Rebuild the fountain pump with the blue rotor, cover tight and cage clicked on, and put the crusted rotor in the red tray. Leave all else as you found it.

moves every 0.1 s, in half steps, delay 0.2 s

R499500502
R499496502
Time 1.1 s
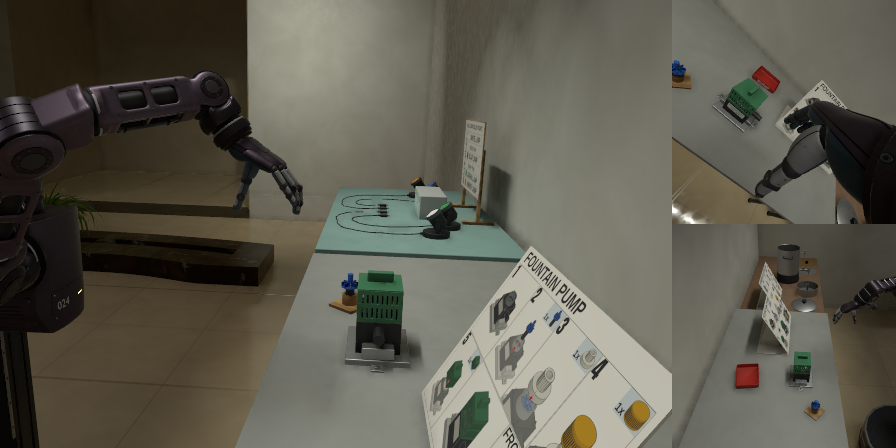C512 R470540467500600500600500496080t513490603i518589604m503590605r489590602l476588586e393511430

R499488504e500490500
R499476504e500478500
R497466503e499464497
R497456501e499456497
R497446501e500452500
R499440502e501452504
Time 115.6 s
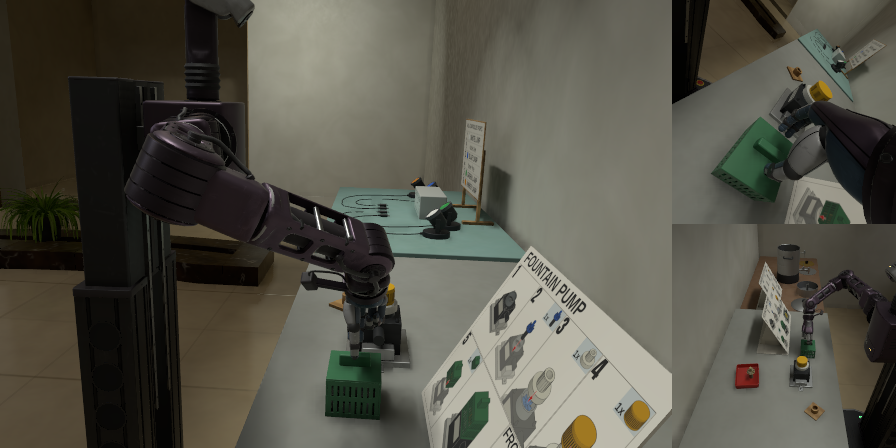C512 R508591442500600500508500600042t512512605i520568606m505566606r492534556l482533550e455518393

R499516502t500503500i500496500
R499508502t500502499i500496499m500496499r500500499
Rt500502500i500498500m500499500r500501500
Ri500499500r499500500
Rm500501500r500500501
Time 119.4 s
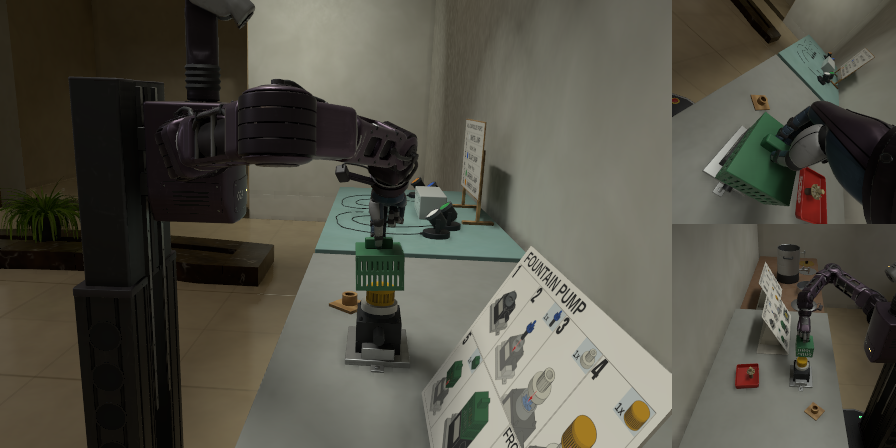C512 R520557485500600499507501600009t512527605i519548606m505549605r491535547l482535543e484503408

R503516516
hold
hold
hold
R498520506501502498500
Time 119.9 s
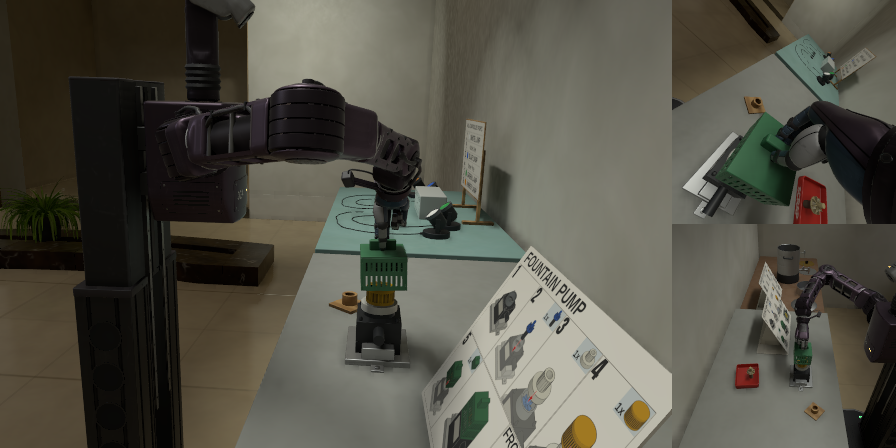C512 R521560490500600500508500600009t512527605i519548606m505549605r491535547l482535543e489503411

R496542507500504500500
R493558508500504500500
R495556509500504500500
R496546507e509514505
R496534505500502500500
R499526504
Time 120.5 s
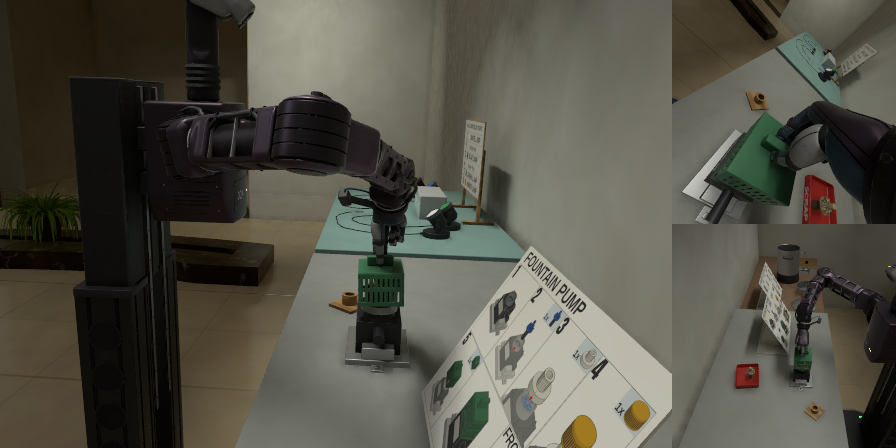C512 R520571491500600500510500599009t512527605i519548606m505549605r491535547l482535543e491508412

R499522502
R499514502
R497506501
Rt503520493m500494497r500501500
hold
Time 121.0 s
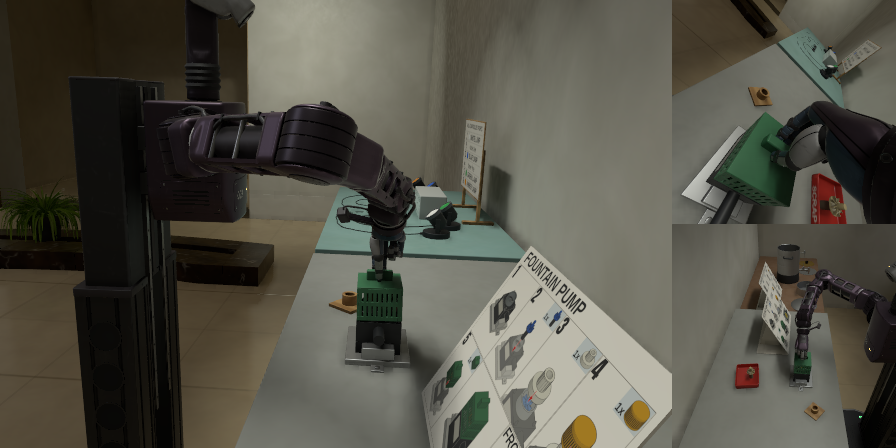C512 R520576491500600501511499599009t512527605i519547606m505548605r491535547l482535543e492509413

hold
R497512503
R497518503
R497526503
R497530503t503522493i499489496m500493497
R497530503
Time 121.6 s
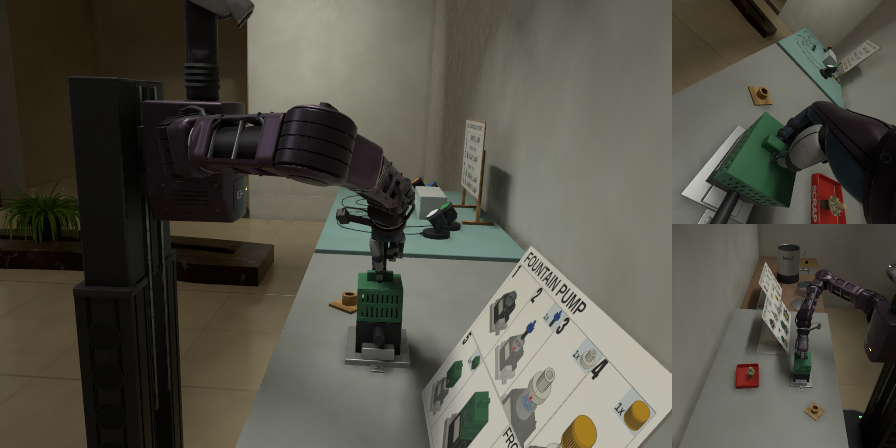C512 R521576491501600500511499599009t511525605i519546606m505547604r491536547l482535543e492510413

hold
R497530503
R497528503
R497520503
R497510503
R497502503
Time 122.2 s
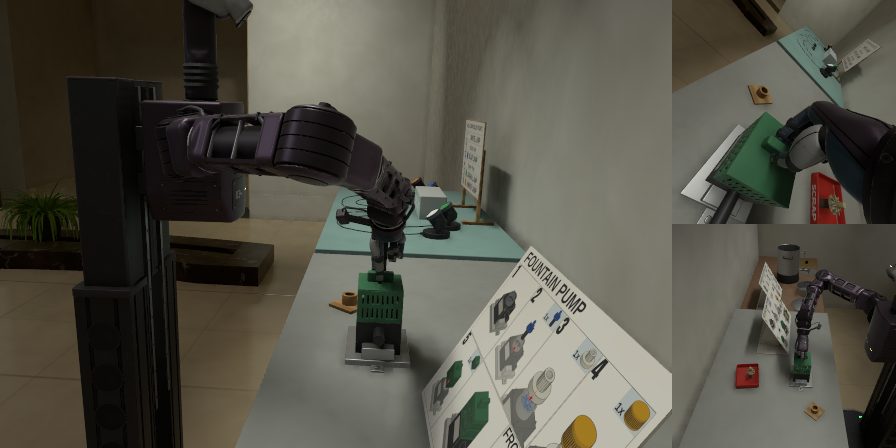C512 R521576491501600500512500599008t511525605i520545606m506547604r491536547l482535543e492510413

R495496502
R494494504
R494494504
R494494504
hold
